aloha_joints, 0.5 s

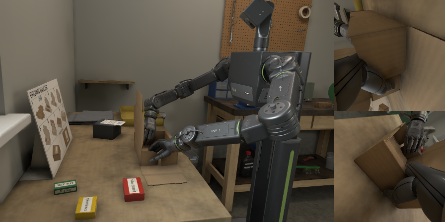R joints 51 38 -70 86 84 -47 -60, 535 -92 818, 27 3 -96, 1 100 4, 3, tips 12 38 103, 16 53 104, 4 54 104, -10 55 102, -24 55 92. L joints 52 51 -86 100 28 -15 -29, 551 137 824, 78 2 -63, 1 100 5, 0, tips 8 -33 104, 16 -44 105, 3 -43 105, -10 -43 102, -24 -41 92. Torso joints 733. Base. Camera 716 1017 1221, -23 -95 -21, -97 22 5
[0.909, 0.887, -1.493, 1.739, 0.492, -0.259, -0.513, 0.00, 0.008, -0.033, 0.104, 0.016, -0.044, 0.105, 0.003, -0.043, 0.105, -0.010, -0.043, 0.102, -0.024, -0.041, 0.092, 0.897, 0.662, -1.223, 1.505, 1.471, -0.816, -1.055, 0.04, 0.012, 0.038, 0.103, 0.016, 0.053, 0.104, 0.004, 0.054, 0.104, -0.010, 0.055, 0.102, -0.024, 0.055, 0.092, 0.733, 0.000, 0.000, 0.000]

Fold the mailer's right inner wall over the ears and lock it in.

[0.851, 0.875, -1.453, 1.702, 0.433, -0.222, -0.512, 0.00, 0.015, -0.050, 0.098, 0.016, -0.036, 0.102, 0.004, -0.038, 0.103, -0.010, -0.041, 0.101, -0.022, -0.041, 0.092, 0.754, 0.745, -1.208, 1.695, 1.113, -0.484, -1.000, 0.00, 0.016, 0.059, 0.092, 0.017, 0.043, 0.101, 0.004, 0.052, 0.102, -0.010, 0.050, 0.101, -0.023, 0.053, 0.091, 0.732, 0.000, 0.000, 0.000]
